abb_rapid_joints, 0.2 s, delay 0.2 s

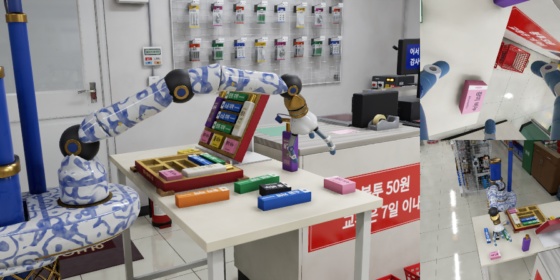R joints 31 57 23 45 0 55 -10, 763 -196 128, 50 15 -85, 85 -24 46, 123, tips 0 -69 146, 60 35 147, -60 35 147. Torso joints 439. Base. Camera -122 -1211 436, 44 88 -20, 89 -45 -3
MoveAbsJ [30.8,56.6,23.1,44.9,0.2,55.0,-10.4], vmax, fine, tool0;
g_MoveTo 122.8;
Set_thumb [0.0,-69.2,146.4];
Set_index [60.2,34.9,146.9];
Set_middle [-60.0,34.9,146.9];
Set_torso [438.8];
Set_base [0.0,0.0,0.0];

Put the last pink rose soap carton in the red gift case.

MoveAbsJ [33.4,58.9,20.5,49.1,9.4,35.7,11.1], vmax, fine, tool0;
g_MoveTo 123.5;
Set_middle [-60.2,35.1,146.8];
